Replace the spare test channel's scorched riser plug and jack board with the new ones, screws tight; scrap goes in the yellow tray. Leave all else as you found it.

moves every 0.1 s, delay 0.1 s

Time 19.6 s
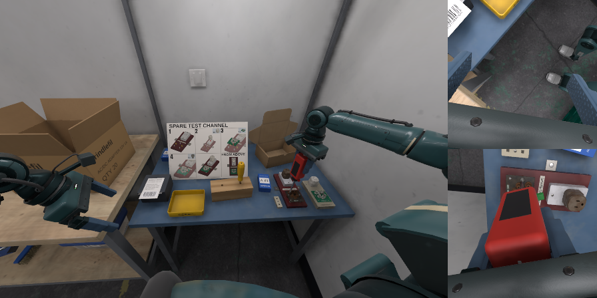C536 R573600361501600500465500594042e613542298 L422592311539589524553500415110e374575234

R499511500
R500510500
R500509500
R499511500
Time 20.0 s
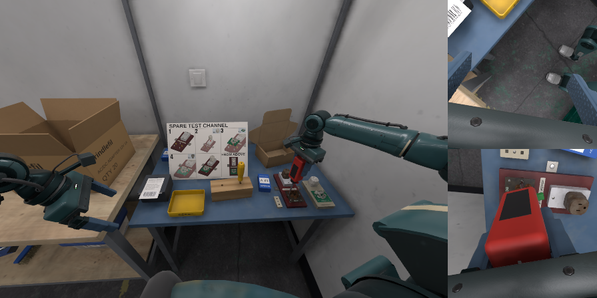C536 R573604362501600500465500594042e612543299 L422592311539589524553500415110e375575235

R500512500
R500512500
hold
hold
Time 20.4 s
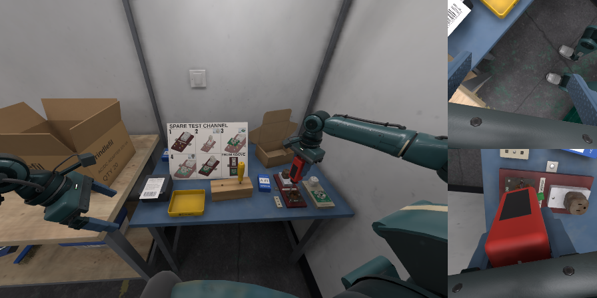C536 R573604362501600500466500594042e612543300 L422592311539589525553500415110e375575235

hold
R500512500
hold
R500512500
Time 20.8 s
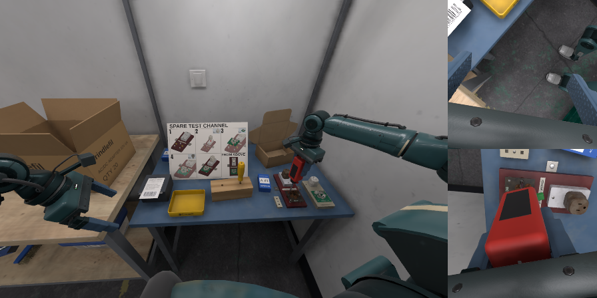C536 R573604362501600500466500594042e612543300 L422592311539589525553500415110e375575235

hold
hold
R500512500
hold
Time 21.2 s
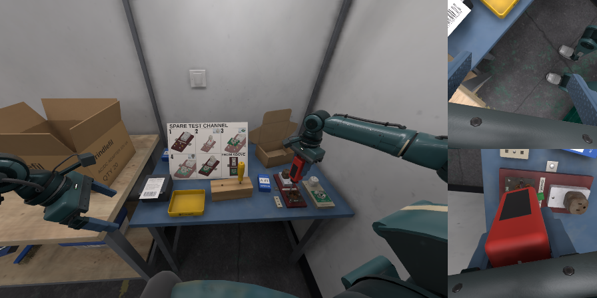C536 R573604362501600500466500594042e612543300 L422592311539589525553500415110e375575235

R500512500
hold
hold
R500512500
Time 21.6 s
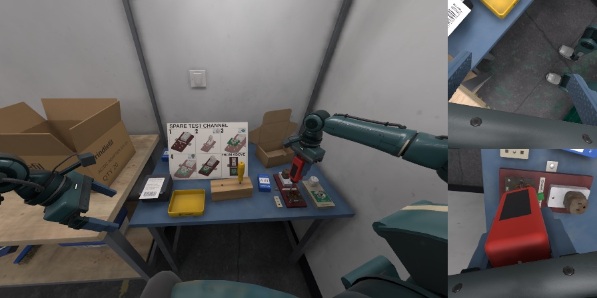C536 R573603362501600500466500594042e612543300 L422592311539589525553500415110e375575235

hold
hold
hold
R500512500
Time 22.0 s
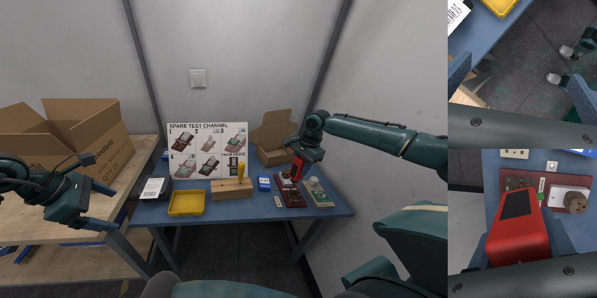C536 R573603362501600500466500594042e612543300 L422592311539589525553500415110e375575235

hold
hold
hold
hold
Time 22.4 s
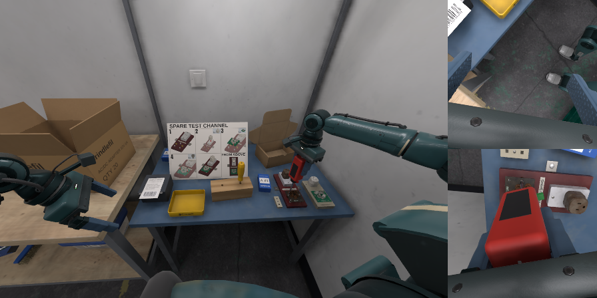C536 R573603362501600500466500594042e612543300 L422592311539589525553500415110e375575235

R500512500
hold
hold
hold
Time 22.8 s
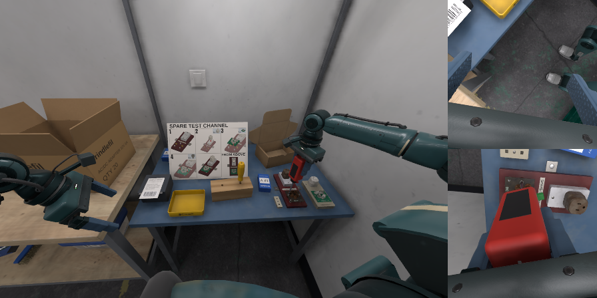C536 R573603362501600500466500594042e612543300 L422592311539589525553500415110e375575235

hold
R500503500
R501495500
R503490500
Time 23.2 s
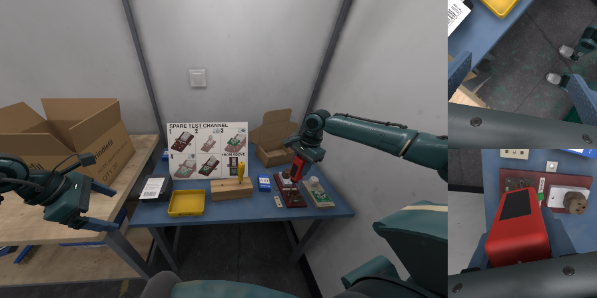C536 R572603362501600500465500594042e612543299 L422592311539589524553500415110e375575234

R507487500
R515491500
R524497501 L500501500
R526500502
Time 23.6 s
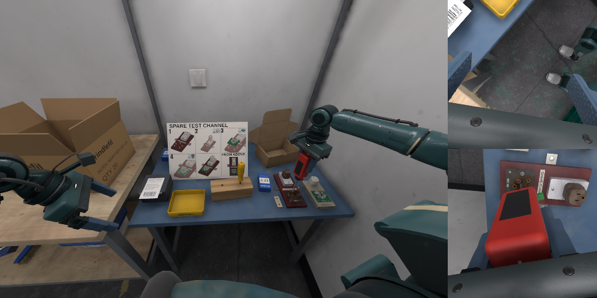C536 R577599362501600500465500594042e614542297 L422591311539589524553500415110e375575234

R522502501
R513506500
R505510500
R501510500
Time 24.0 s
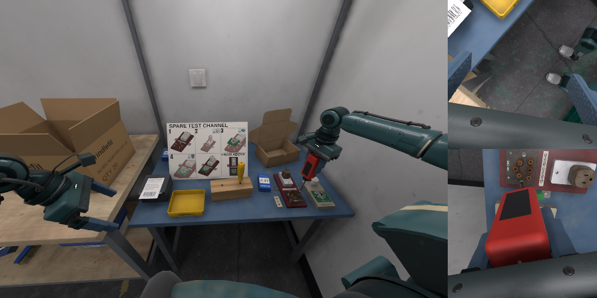C536 R585602362500600500465500594042e615542294 L422592311539589524553500415110e374575234

R500510500
R500509500
R499511500
R500512500
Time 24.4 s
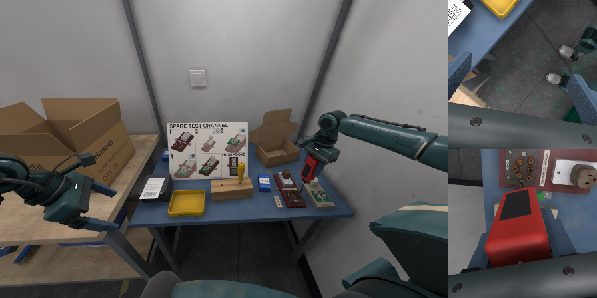C536 R586604363501600500466500594042e615542295 L422592311539589525553500415110e375575235

R500512500
hold
hold
hold
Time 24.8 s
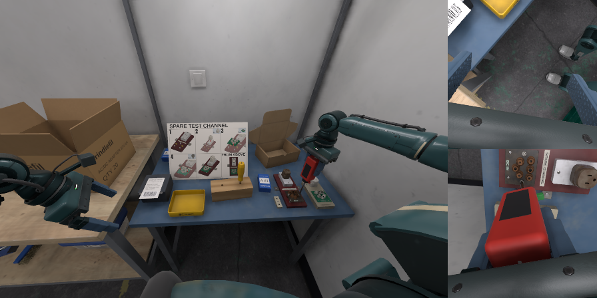C536 R586604363501600500466500594042e615542295 L422592311539589525553500415110e375575235

R500512500
hold
hold
R500512500
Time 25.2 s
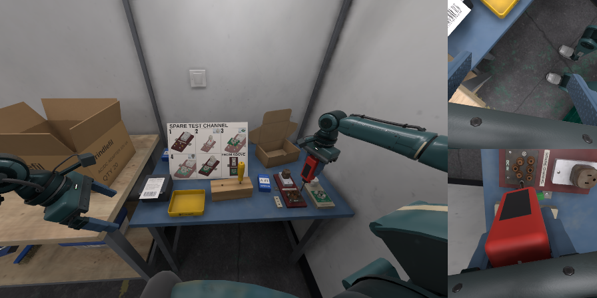C536 R586604363501600500466500594042e615542295 L422592311539589525553500415110e375575235

hold
hold
R500512500
hold
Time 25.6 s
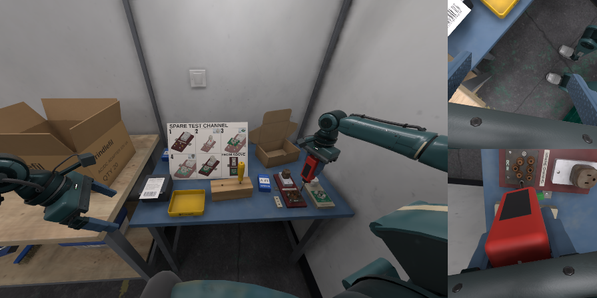C536 R586604363501600500466500594042e615542295 L422592311539589525553500415110e375575235

hold
hold
hold
R500512500
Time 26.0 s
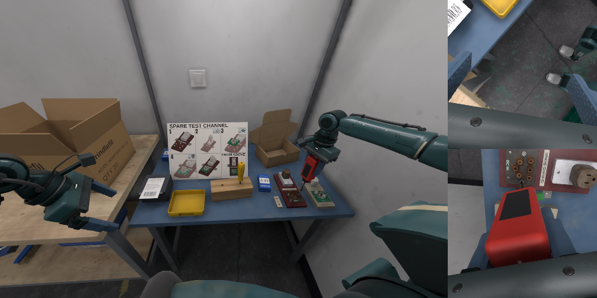C536 R586603363501600500466500594042e615542295 L422592311539589525553500415110e375575235

hold
hold
hold
hold
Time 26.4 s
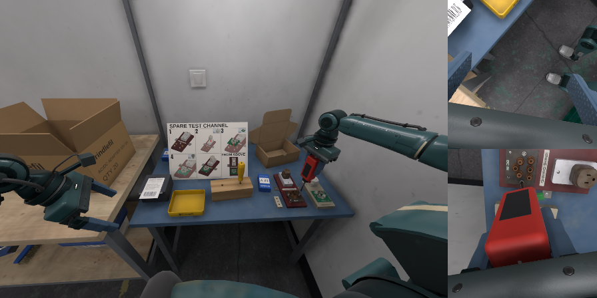C536 R586603363501600500466500594042e615542295 L422592311539589525553500415110e375575235

hold
R500513500
hold
hold
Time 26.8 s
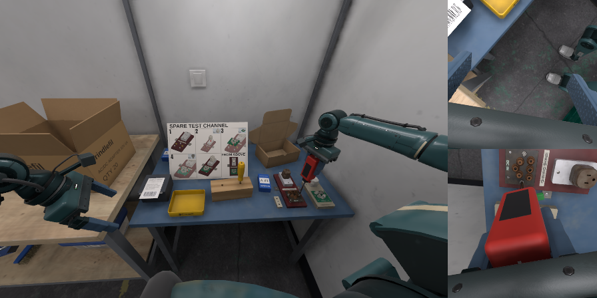C536 R586603363501600500466500594042e615542295 L422592311539589525553500415110e375575235

hold
R500512500500500501500
hold
hold
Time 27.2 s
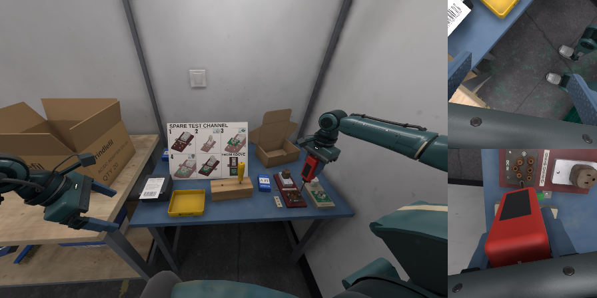C536 R586603363501600500466500594042e615542295 L422592311539589525553500415110e375575235

hold
hold
hold
hold
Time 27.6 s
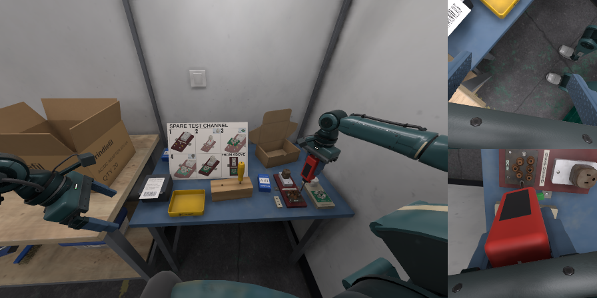C536 R586603363501600500466500594042e615542295 L422592311539589525553500415110e375575235

R500510500
R500500500
R499490500
R494481500
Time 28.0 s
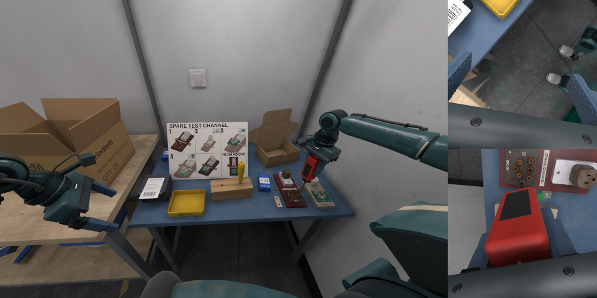C536 R585603362501600500466500594042e615542294 L422592311539589524553500415110e374575234

R485477500
R468478499500502500500e493495512
R452478498500503500500e488495520
R442478496500503500500e483496524
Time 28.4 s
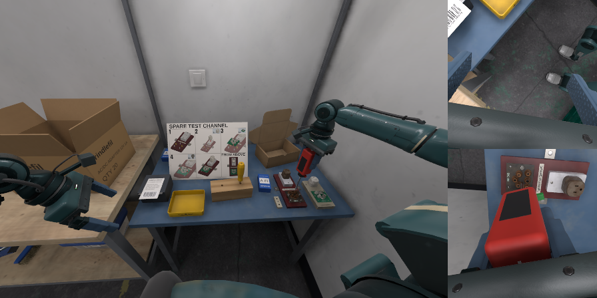C536 R575594362500600500467500595042e614541296 L422592311539589524553500415110e374575234

R439479494500504500500e479498527
R438480492500505500500e476497528
R439481490500505500500e472496528
R438481489500505500500e469495528
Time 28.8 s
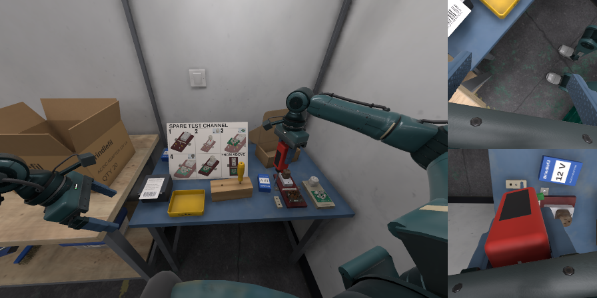C536 R549585359501600500473500596042e605540307 L422592311539589524553500415110e374575234

R438482489500505501500e465493528
R437484491500505500500e460493528
R438488496500505500500e454492527
R441496506500504500500
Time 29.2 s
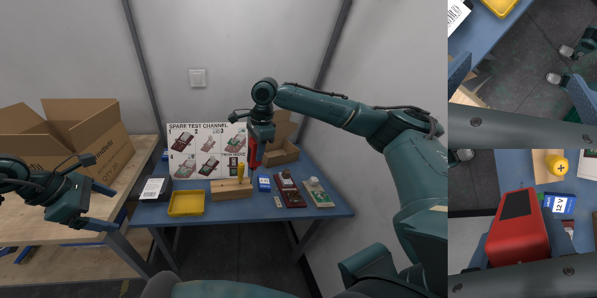C536 R521578355501600500481500598042e589537320 L422592311539589524553500415110e374575234

R447504517500504501500
R455515526500503501500
R465523531501503500500
R480526523
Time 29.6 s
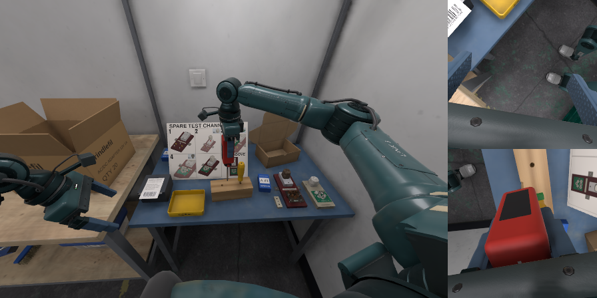C536 R499581363501600499486501599042e568536329 L422592311539589524553500415110e375575234

R492523511
R499514504500500501500
hold
R501500500
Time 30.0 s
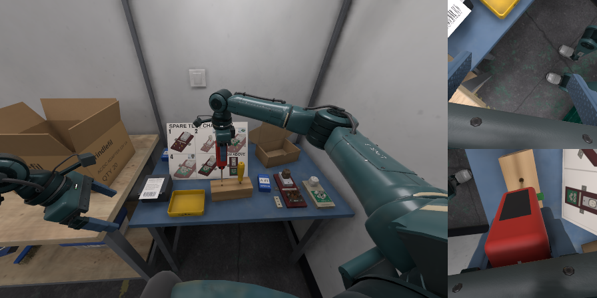C536 R495589368500600500488500599042e560541331 L422592311539589524553500415110e374575234

hold
hold
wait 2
R500505500
R499511499
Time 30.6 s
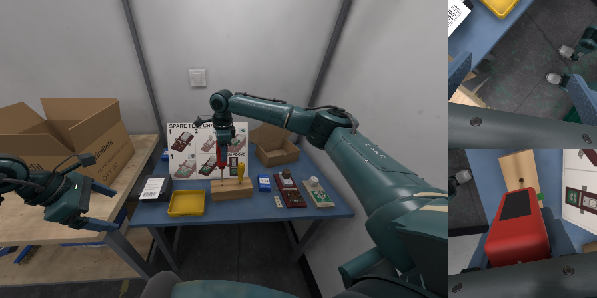C536 R496589368500600500488500599042e560541331 L422592311539589524553500415110e375575234

R499514499
R499514500
R500516500e502504499
R500519499
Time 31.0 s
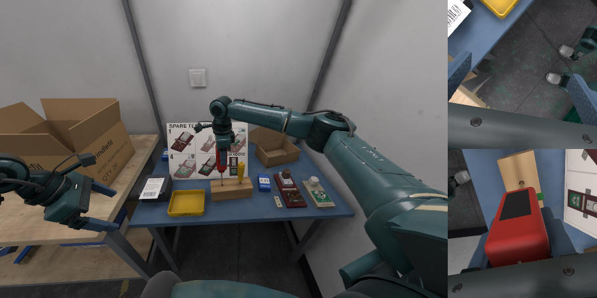C536 R495595368500600500488500599042e560544330 L422592311539589524553500415110e375575234

R500523499
R500526499
R500522500
R500514500
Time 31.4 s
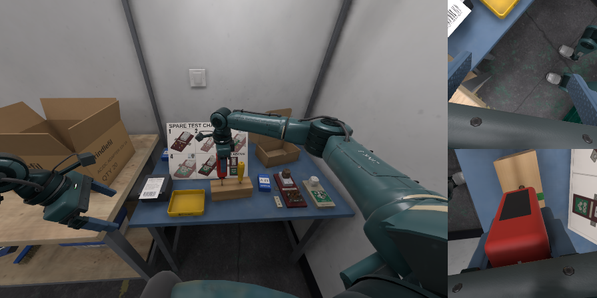C536 R496605367500600500488500599042e560547330 L422591311539589524553500415110e374575234

R499507500
hold
hold
hold
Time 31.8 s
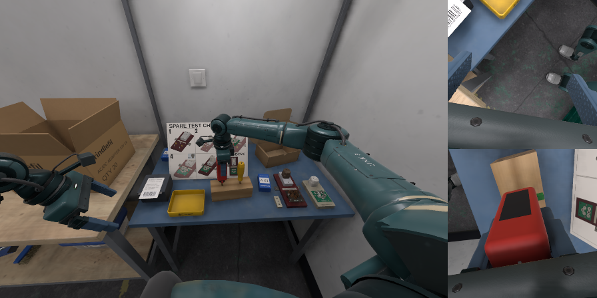C536 R495609368501600500488500599042e560549330 L422592311539589524553500415110e374575234

R500500500501500501522
hold
hold
hold
hold
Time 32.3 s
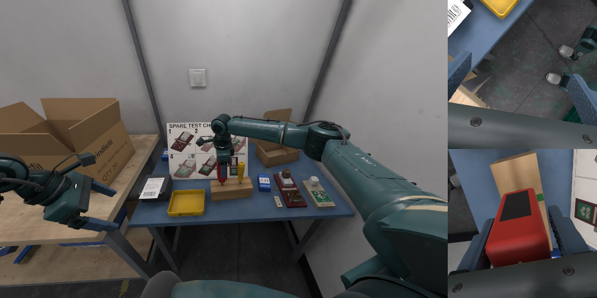C536 R495609368500600501488499599063e560549330 L422592311539589524553500415110e375575234

hold
hold
hold
R500486500
R500470500
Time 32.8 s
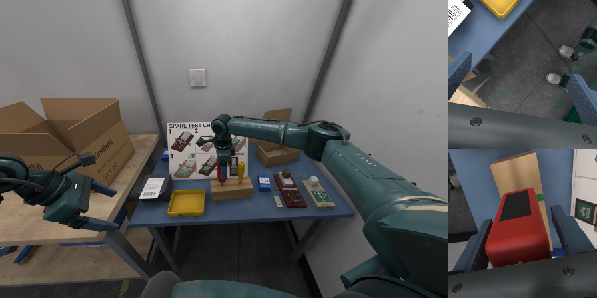C536 R496609367500600500488500599064e560549330 L422592311539589524553500415110e375575234

R499458500
R500457500e501479501
R503465501501500500500e504481500
R508477501504500500460e510487499
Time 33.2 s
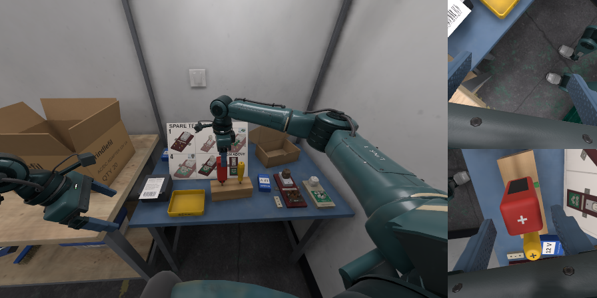C536 R496592368500600501488499599064e561543331 L422592311539589524553500415110e375575234

R523485500509500501460
R538490500514499502460
R550499500517499502500
R556509499517499502500
